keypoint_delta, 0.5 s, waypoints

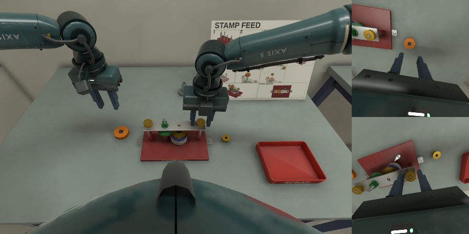R 75 400 318, 0 100 0, 100 0 -6, 36. L -200 359 351, 0 100 0, -100 0 9, 36. Base. Head 0 50. Camera 512, 0 76 64, 100 0 0

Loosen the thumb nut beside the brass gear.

R499499499535500528467501476 L500500500
